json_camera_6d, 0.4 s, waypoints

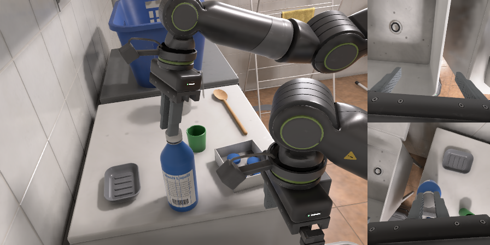R -28 7 580, -11 89 44, -50 -43 75, 21. L 154 165 448, 10 83 55, -13 -53 84, 110. Camera 537, -10 -83 -55
{"right": {"position": [-0.028, 0.007, 0.580], "rotation": [-0.861, 0.134, -0.490, -0.496, -0.433, 0.752], "gripper": 0.021}, "left": {"position": [0.154, 0.165, 0.448], "rotation": [-0.987, 0.155, -0.053, -0.128, -0.534, 0.835], "gripper": 0.110}}

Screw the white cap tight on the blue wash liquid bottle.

{"right": {"position": [-0.028, 0.008, 0.578], "rotation": [-0.848, 0.146, -0.509, -0.519, -0.422, 0.744], "gripper": 0.021}, "left": {"position": [0.153, 0.165, 0.448], "rotation": [-0.987, 0.154, -0.053, -0.128, -0.535, 0.835], "gripper": 0.110}}
